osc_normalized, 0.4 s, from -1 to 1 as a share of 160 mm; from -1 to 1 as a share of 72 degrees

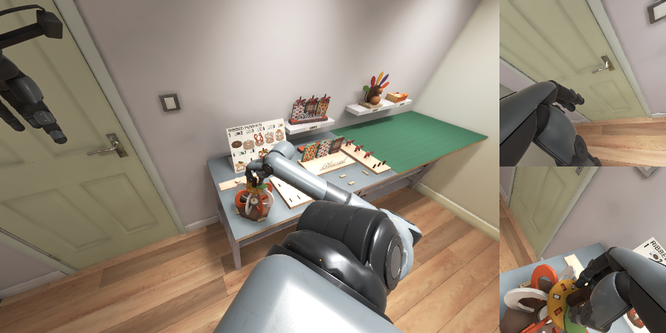R 387 -508 189, -1 -1 -100, 100 -7 0, 28, tips 17 25 123, 26 69 125, 6 69 124, -13 40 66. L 587 -79 572, 0 0 -100, -100 0 0, 96, tips 17 13 122, 29 -106 123, 6 -107 125, -18 -107 121. Camera 99 -69 725, 45 -62 -65, -81 -59 0

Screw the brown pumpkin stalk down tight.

[-0.002, -0.005, 0.007, -0.004, 0.005, 0.627, 0.41, 0.000, 0.000, 0.000, 0.000, 0.000, 0.000, 0.000, 0.000, 0.000, 0.000, 0.000, 0.000, 0.000, 0.001, 0.000, 0.000, 0.000, 0.000, -1.00, 0.000, 0.000, 0.000, 0.000, 0.000, 0.000, 0.000, 0.000, 0.000, 0.000, 0.000, 0.000]
